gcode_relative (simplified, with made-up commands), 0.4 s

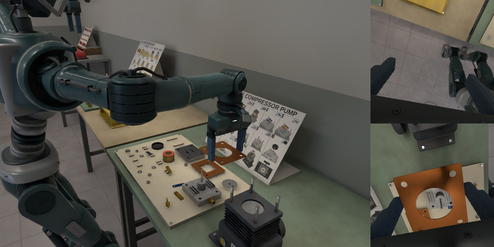R 404 -497 222, 0 0 -100, -100 9 1, 96. L 283 395 512, 0 0 -100, 0 -100 0, 110. Base. Camera -95 -960 605, 55 73 -40, 80 -60 0

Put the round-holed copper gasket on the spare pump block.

T1 G91 G1 X-27.1 Y-85.4 Z20.2 A0.0 B0.0 C0.0 S93.1
